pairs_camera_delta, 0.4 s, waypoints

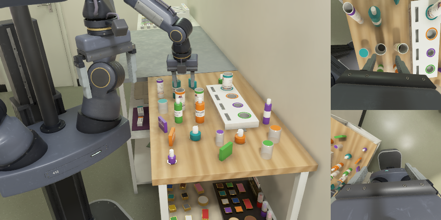R -127 -60 655, 5 88 48, -76 34 -55, 110. L 72 -104 1094, 10 73 67, 99 1 -16, 55. Base. Camera 564, -5 -88 -48

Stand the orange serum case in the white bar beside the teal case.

R: position x=+0 y=+0 z=+0 rotation rx=+0.0 ry=+0.0 rz=-0.1 | L: position x=-15 y=+7 z=-10 rotation rx=-0.8 ry=-6.2 rz=-2.8 | base forward=+0 left=+0 turn_left=+0.0
